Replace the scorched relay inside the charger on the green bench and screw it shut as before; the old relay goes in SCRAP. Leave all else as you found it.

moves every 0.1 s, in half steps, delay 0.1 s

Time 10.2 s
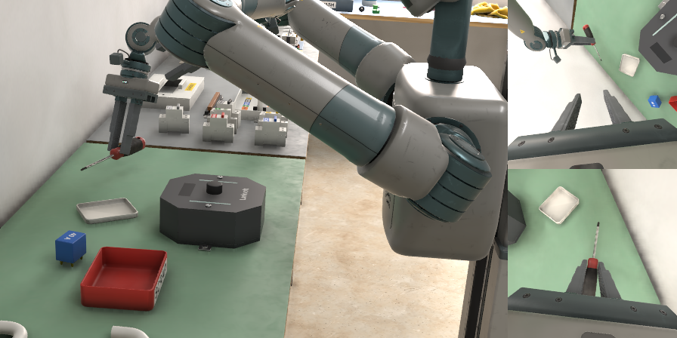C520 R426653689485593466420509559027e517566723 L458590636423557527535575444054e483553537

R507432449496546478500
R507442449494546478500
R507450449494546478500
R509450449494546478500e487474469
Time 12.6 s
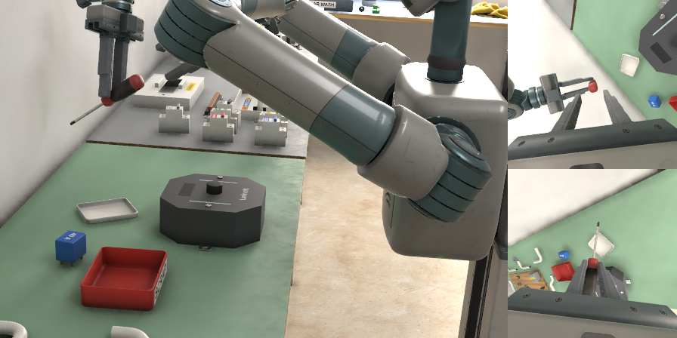C520 R430612646499592461553534578027e506565710 L458590636423557528535575444054e483553537

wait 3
R502498496
hold
hold
L490508503
L475518507
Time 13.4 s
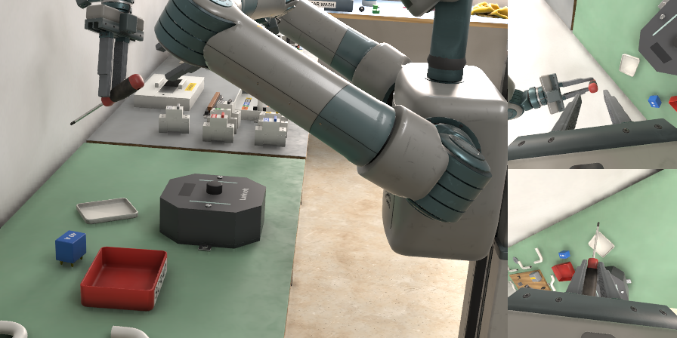C520 R430612646499592461553534578027e506565710 L458591636423557528535575444054e483553537

L457532514
L443542518
R502498498 L436548520
L436548520
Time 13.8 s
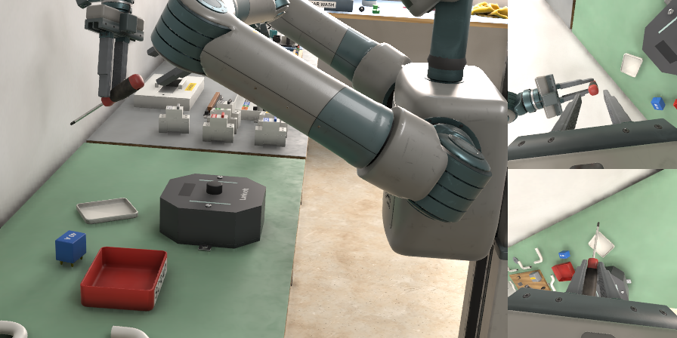C520 R430612646499592461553534578027e506565710 L451596638423558527536574443054e480558539

L440544520
L447538517
L455534514
L461528512
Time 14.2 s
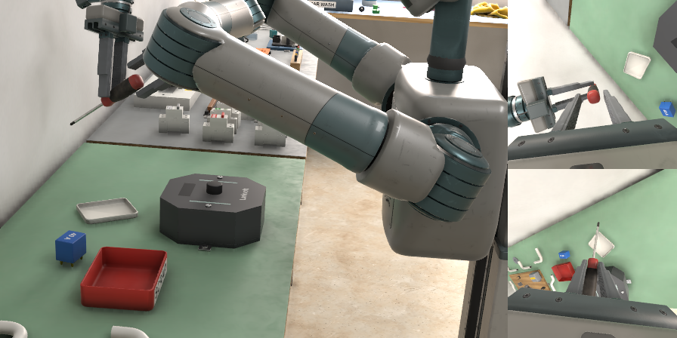C520 R430612646499592461553534578027e506565710 L441604642423558527536574444054e477564540

L475518507
L486510503
hold
L502498498
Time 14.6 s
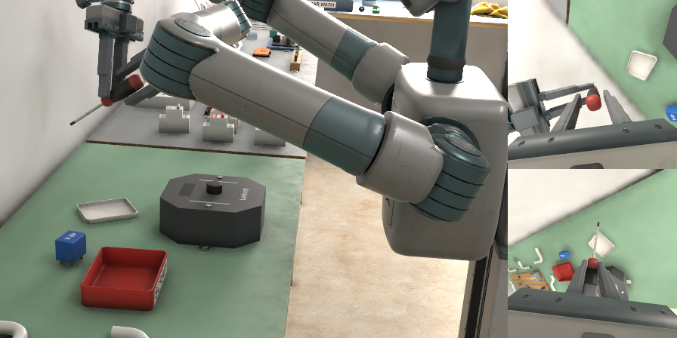C520 R430612646499592461553534578027e506565710 L437606644423557527535575444054e476567541

hold
L504498498502500500460
L502498498502500500460
L502498498500500500460
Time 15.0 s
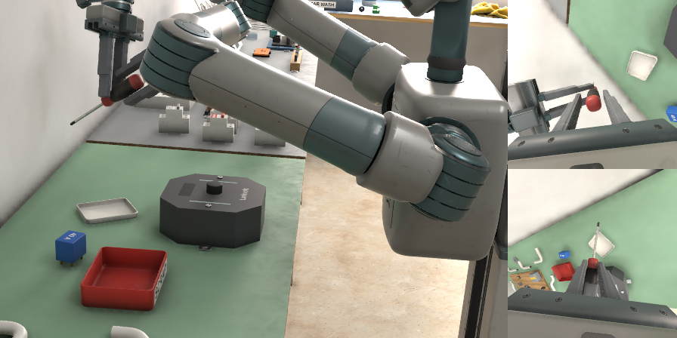C520 R430612646499592461553534578027e506565710 L437607644423557528535575444029e476567541

L502496498500500500471
hold
hold
hold
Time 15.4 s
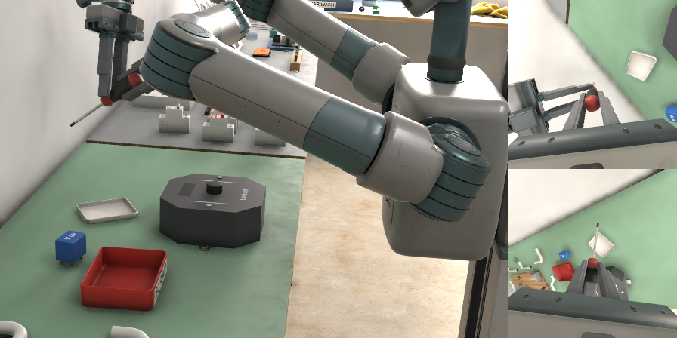C520 R430612646498592461553534578027e506565710 L437607643423558527536574444029e476567541

hold
R504500496500500500531
hold
hold
hold
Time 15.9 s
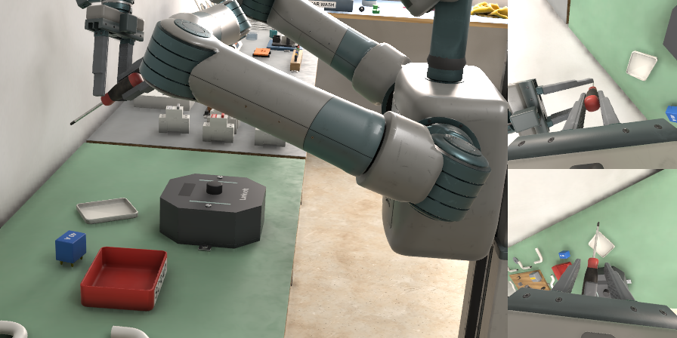C520 R430612645499592461553534578058e506565710 L437606644423558528536575444028e476567541

R502484504e491506495
R502458516e491508495
R505428532e497496494
R509404549502498502500
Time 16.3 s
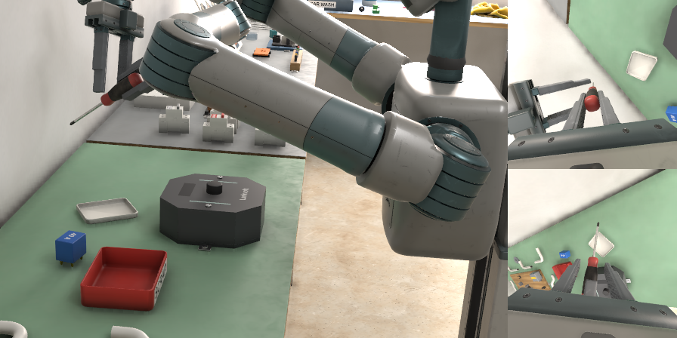C520 R430606648499592461553534578058e506565710 L437607644423558528536575444028e476567541

R523420568503492508500e530464515
R542468582506482516500e559466550
R562526594508476519500e586476582 L510496499498502498500
R572564597508472523500e598496599 L524494502493506491500
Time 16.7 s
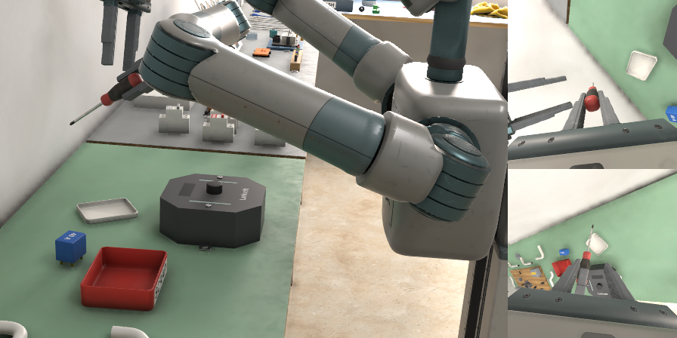C520 R436602662495593464543535583058e514560716 L438606644424558528536574443028e476567541

R581580591508472523500e606508602 L542492502486514483500
R590584578506470523500e610516598 L560490500481520474500
R602582560506470523500e613516589 L572490499477524468500
R615578541506472522500 L580488498475526466500
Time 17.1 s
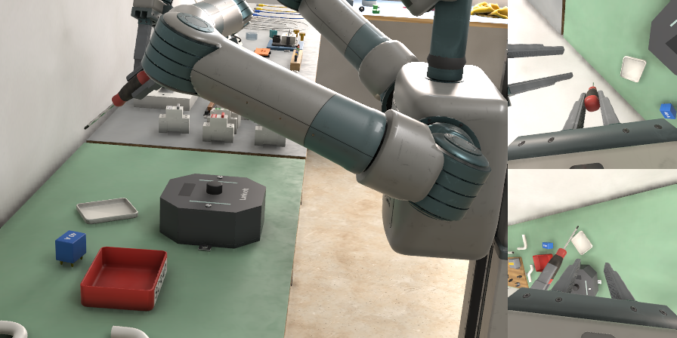C520 R448614673489593466527536589058e532561733 L445606644433569528539564434028e478563541

R625572522508474521500 L582488500474526464500
R631568505508476519500 L584488500474526464500
R634562491506478518500e599558565 L582488500474526464500
R635558483506478516500e592564557 L582486498472526465500
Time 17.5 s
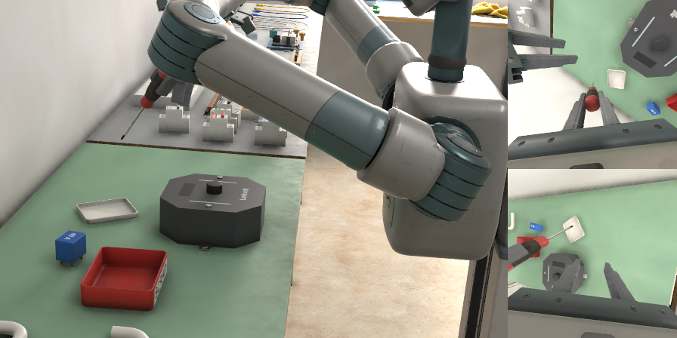C520 R468625676482593467510535593058e551567745 L458604644452584525539546420028e479560544

R637556479506480516500e589570552 L584486498472526465500
R635556479506478516500e587574546 L584484498472526465500
R627552480505480514500 L584484496474526464500
R611546481503482512500 L584484496474526464500
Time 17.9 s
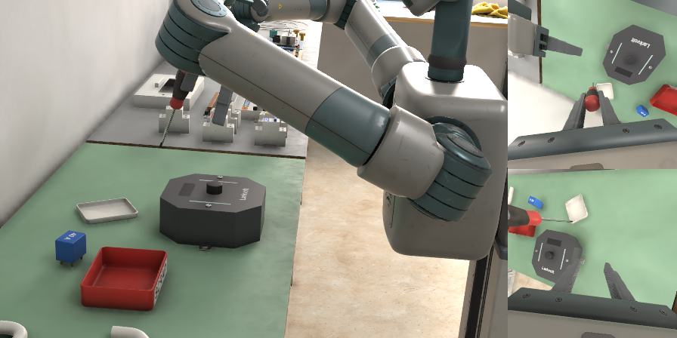C520 R491635672477592468495532595058e565579753 L472602644476596515533523408028e481558550

R583532486503488508500 L584484494474526464500e517490553
R549520489 L584484494474526464500e529470551
L574500495477524470500e532462541
R508500497500498500500 L556528495482518478500e519480528
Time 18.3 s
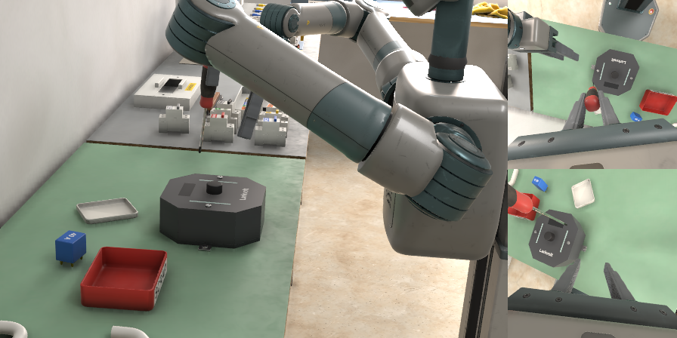C520 R499639671475591468490531595058e572585755 L485601643495600503522504403028e485554558

R504498498 L534542497489532487500e502508520
L518534496493562493500e487530513
L508520497498596498500e491520507
L504506498500616500500e494514505
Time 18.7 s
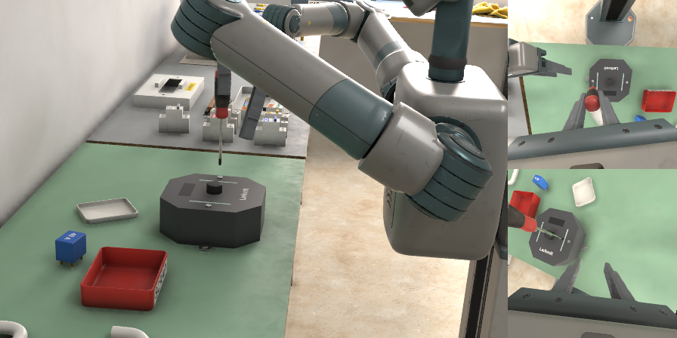C520 R499639671475591468489531595058e572585755 L487606643500600500496500400028e485556560

L504502498500604500500
L504500498500568500500
hold
hold
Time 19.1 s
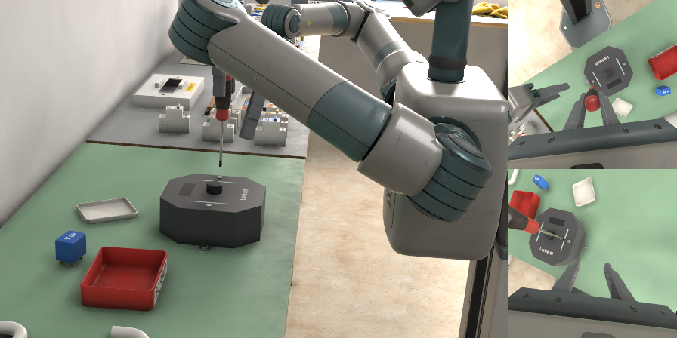C520 R499639671475591468490531595058e573586755 L488607643500600500452500412028e484557560

hold
hold
L502512496
L502524496
L502532496
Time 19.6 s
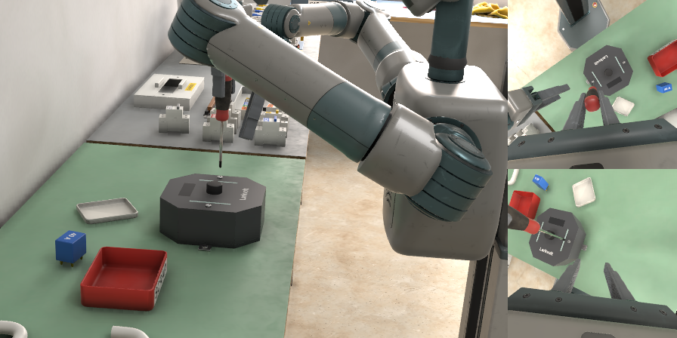C520 R499639671475591468490531595058e572586755 L488608643500600500451500413028e484558560

L502528496
L502520496
L504514496
hold
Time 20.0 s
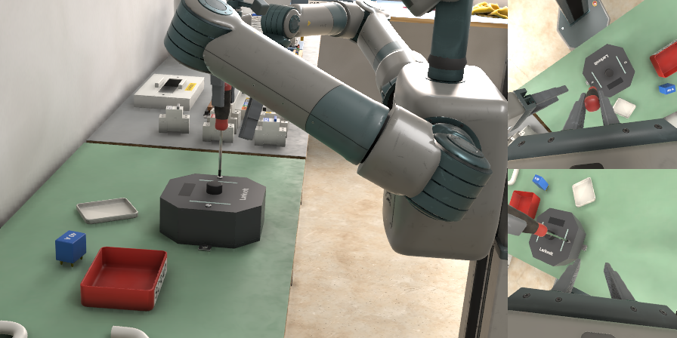C520 R499639671475591468490531595058e572585755 L488612643500600500451500413028e482560559

hold
hold
hold
L502506500498454500500
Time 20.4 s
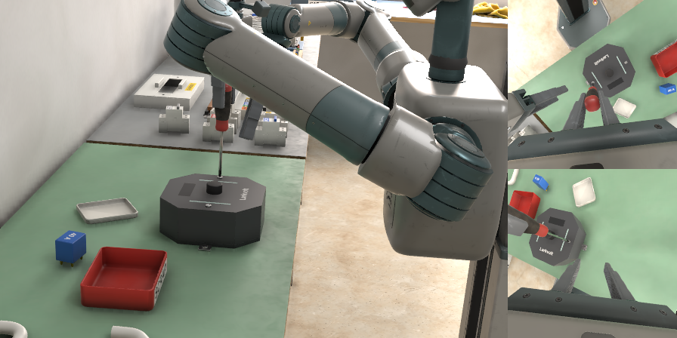C520 R499639671475591468489531595058e572586755 L488612643500600501451500413028e482560559

L500506500500408500500e512474503
L500506500500368498500
L500504500500354498500
L500504500500348500500e524456500
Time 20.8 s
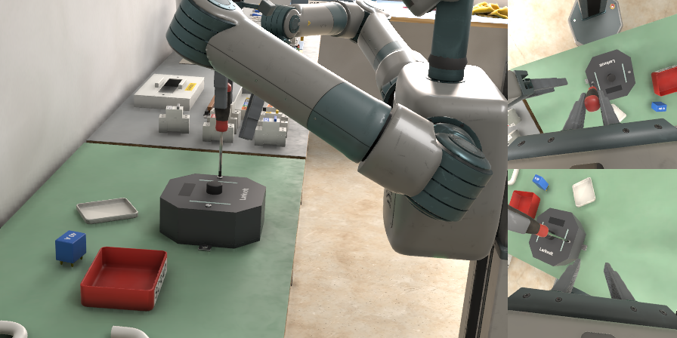C520 R499639671475591468489531595058e572585755 L487612643500600500496500400028e485556558

L500504500500346500500
L500504500500346500500
L500504498500346500500e532452503
L500504498500346500500
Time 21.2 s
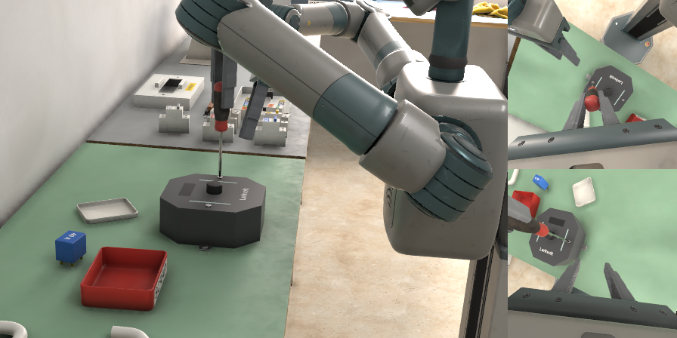C520 R499639671475591468489531595058e572585755 L487612643500600500571500430028e489548558

L500504498500346500500
L500504496500346500500e541450506
L502504496500346500500
L502504496500346500500
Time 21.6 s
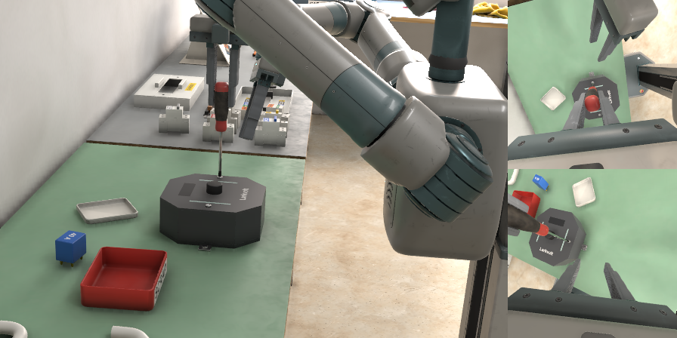C520 R499639671475591468490531595058e572585755 L487612643500600500600500506028e495540558

L502504496500346500500e552448517
L502504496500346500500
L504504496500348500500
L504504496498346500500
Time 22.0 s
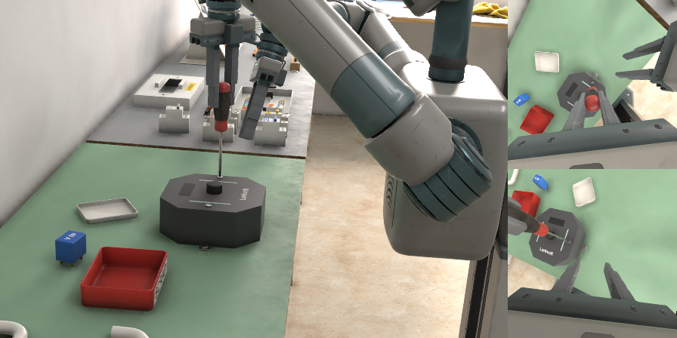C520 R499639671475591468489531595058e572585755 L487612643500600501562499578028e504531560

L504504496498346500500e566454534
L504502496498346500500
L506502495500346500500
L506500497500346500500
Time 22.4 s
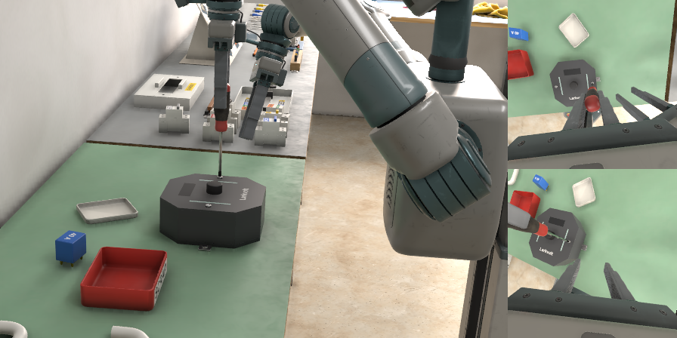C520 R499639671475591468489531595058e572585755 L487612643500600500484500599028e514523564

L506498497500354500500
L506488497500394500500
L504480498498446500500e517494512
L504478498500522498500e456522478
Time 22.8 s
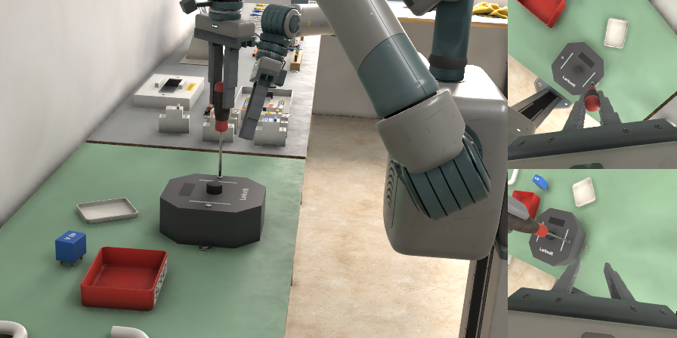C520 R499639671476591468490531595058e572585755 L487612642500600500422499563028e524519569

L500482498500584498500e418540460
L498492496500626500500e407552457
L496496498502644500500e416552466
L500498500502650500500
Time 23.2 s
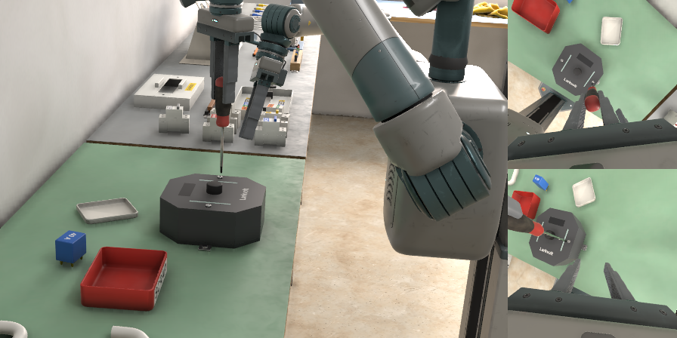C520 R499639671476591468490531595058e572585755 L487610642500600500464500593028e511525562

L502498502502652500500
L502498500502652500500
L500500500500652500500
L500500500500652500500
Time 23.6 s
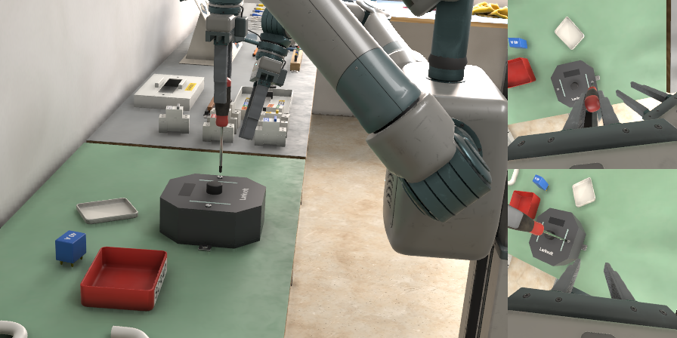C520 R499639671475591468490531595058e572585755 L487610643500600500535500594028e501534559

L502500500500652500500e452554499
L504500502502652500500
L504498500502652500500
L504498500502648500500e464550502
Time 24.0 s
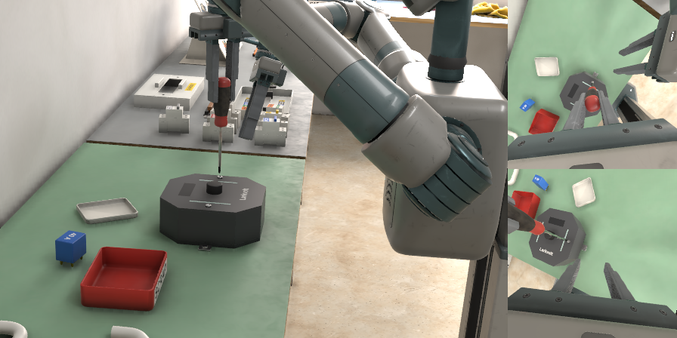C520 R499639671475591468489531595058e572585755 L487610643500600500596500527028e493542558

L504498498500644500500e474540505
L504500498500642500500
L506500497500646500500
L506500497500650500500
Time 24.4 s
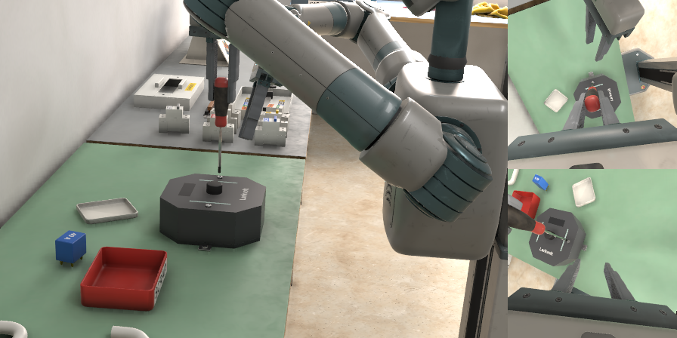C520 R499639671475591468490531595058e572585755 L487610643500600500591500459028e489549558

L504500498500652500500e475548509
L504500498500652500500
L506500497500652500500
L506500495500652500500
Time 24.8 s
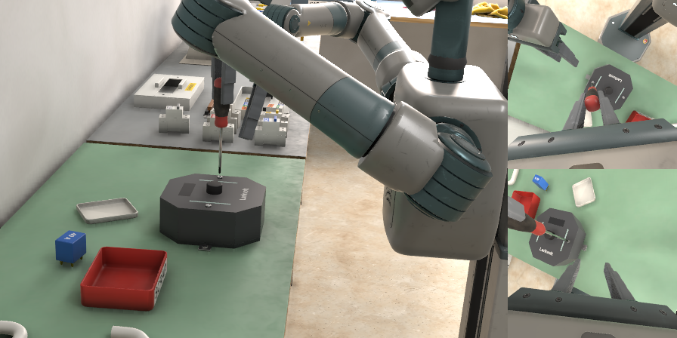C520 R499639671475591468490531595058e572585755 L487610643500600500531500405028e485556559

L504500496500650500500e481544508
L504506496500628500500e490522503
L502514496500598500500e496508498
L504516498500560500500e500502498
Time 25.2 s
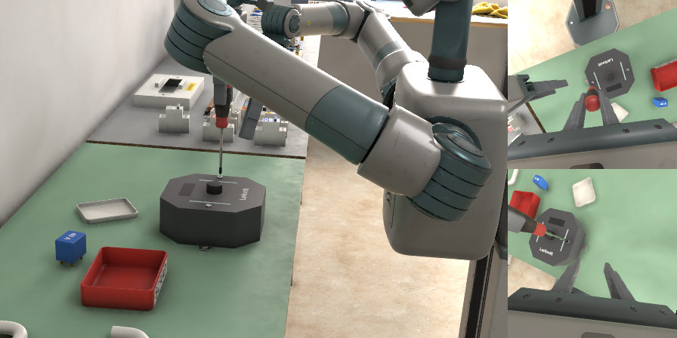C520 R499639671475591468490531595058e572585755 L488611643500600500450500413028e483561560

hold
L502508498500512500500
L502508498
hold
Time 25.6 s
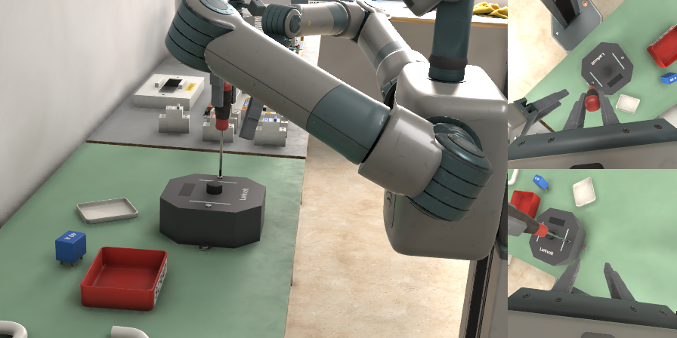C520 R499639671475591468489531595058e572586755 L487612643500600499439499421028e483560560

hold
L504504498502452500500
L502504498502406500500
L502504500502366500500
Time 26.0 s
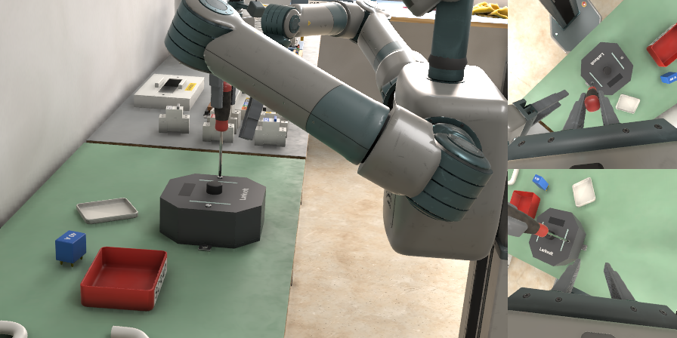C520 R499639671475591468490531595058e572586755 L488612643500600499447499415028e483559559

L500504500502352500500e520460496
L500504500500346500500
L500504500500344500500
L500504500500344500500e528452499
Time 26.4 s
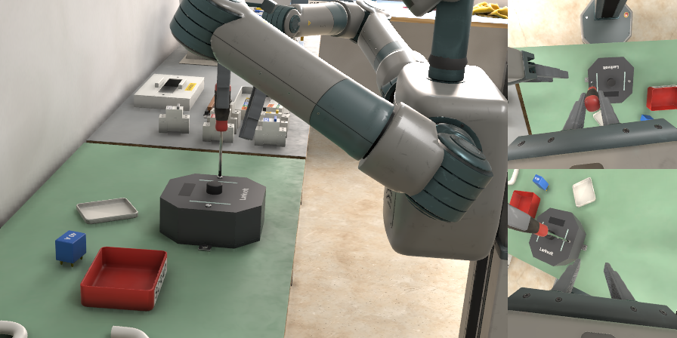C520 R499639671475591468489531595058e572586755 L487612643500600500532500405028e487552558

L498504498500344500500
L498504498500346500500
L498504498500344502500e536450502
L500504496500344502500
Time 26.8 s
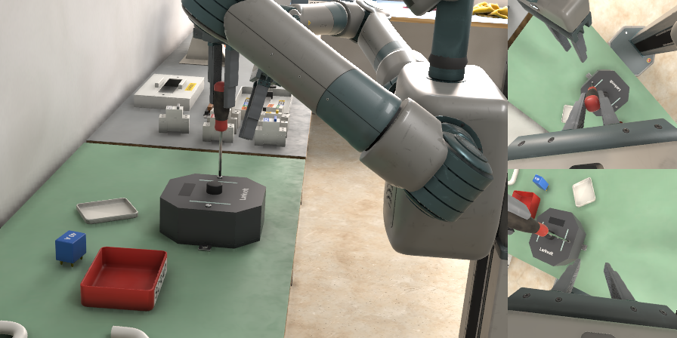C520 R499639671475591468489531595058e572585755 L487612643501600500587499451028e492544558

L500504496500344502500e547446507
L500504496500344502500
L500504496500346500500
L500504496498344500500e556448521
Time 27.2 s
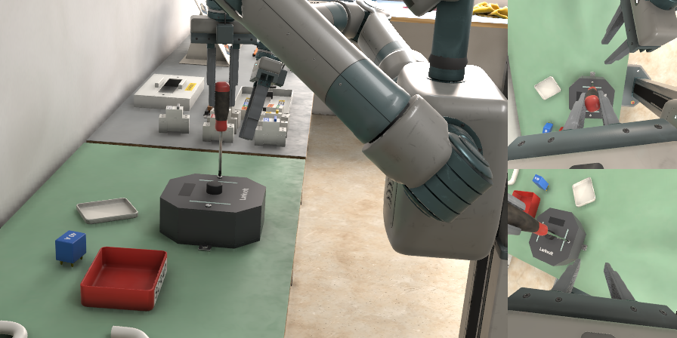C520 R499639671475591468490531595058e572586755 L487612643501600500595499532028e499536559

L502504496498344500500
L502504496498344500500
L503504494498344502500
L503502494498346500500
